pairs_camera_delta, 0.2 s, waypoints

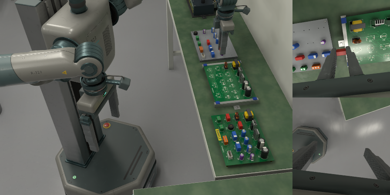R -121 95 1035, 7 72 69, -37 66 -65, 128. L 340 -216 1574, 7 72 69, 8 69 -72, 25. Base. Camera 1039, -7 -72 -69

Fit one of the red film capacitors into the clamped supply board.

R: position x=+0 y=+0 z=+0 rotation rx=+0.0 ry=+0.0 rz=-0.1 | L: position x=+13 y=+46 z=-48 rotation rx=-0.4 ry=+0.2 rz=-0.2 grip=-25 | base forward=+0 left=+0 turn_left=+0.0
